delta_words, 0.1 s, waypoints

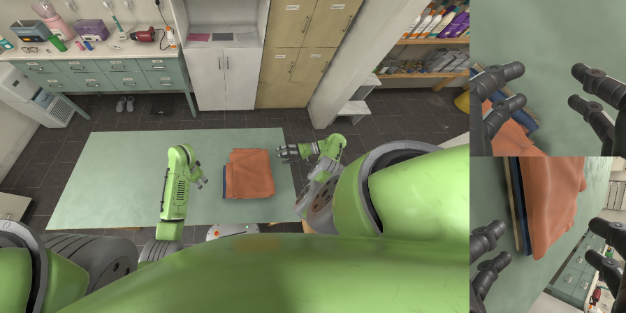R 255 762 389, -86 51 -2, -51 -86 -1, 80, tips 18 -48 147, 18 48 147, -18 48 147, -18 -48 147. L -187 737 247, -1 100 0, -78 0 63, 44, tips 18 30 147, 18 -30 147, -18 -30 146, -18 30 146. Base. Head -12 63. Camera 869, 0 89 45, 100 0 0

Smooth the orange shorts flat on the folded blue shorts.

R right 8 down 9 near 53 tipleft 6 close 1t500500500i500500500m500500500r500500500 L down 1 ccw 1 open 1t500500500i500499500m500500500r500500500 B500501500 E497501
